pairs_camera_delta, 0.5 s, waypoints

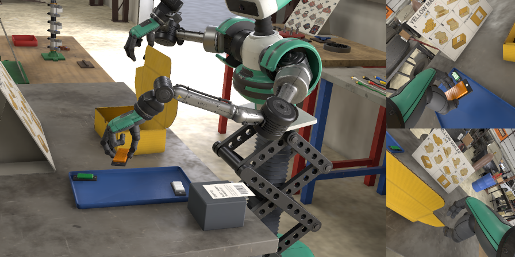R -189 -253 1956, -14 88 45, -90 7 -43, 28, tips 15 26 124, 23 68 125, 6 69 125, -10 40 66, -21 40 59. L -196 66 1517, -8 94 34, 99 10 -2, 30, tips 15 -24 124, 24 -68 125, 7 -69 125, -10 -41 60, -21 -40 54. Base. Camera 688, 9 -94 -34

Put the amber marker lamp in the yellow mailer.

R: position x=+0 y=+0 z=+0 grip=-1 thumb thumb_x=+0 thumb_y=+0 thumb_z=+0 index index_x=+0 index_y=+0 index_z=+0 middle middle_x=+0 middle_y=+0 middle_z=+0 ring ring_x=+0 ring_y=+0 ring_z=+0 little little_x=-1 little_y=+0 little_z=-1 | L: position x=+1 y=-49 z=+69 rotation rx=-1.5 ry=+20.5 rz=+7.5 grip=-15 thumb thumb_x=+2 thumb_y=-19 thumb_z=-5 index index_x=-1 index_y=+10 index_z=-2 middle middle_x=-1 middle_y=+9 middle_z=-3 ring ring_x=+0 ring_y=-2 ring_z=-4 little little_x=+0 little_y=-1 little_z=-2 | base forward=+0 left=+0 turn_left=+0.0
